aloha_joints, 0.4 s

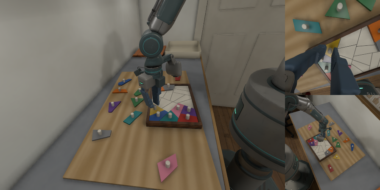R joints -29 37 113 -2 31 -136, 463 239 67, -1 -2 -100, -23 -97 2, 19. Torso joints 174. Base. Camera 222 606 428, 52 -62 -59, -80 -59 -8
[-0.513, 0.642, 1.977, -0.033, 0.539, -2.373, 0.22, 0.174, 0.000, 0.000, 0.000]

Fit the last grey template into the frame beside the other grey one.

[-0.562, 0.699, 1.811, -0.013, 0.645, -2.469, 0.26, 0.174, 0.000, 0.000, 0.000]
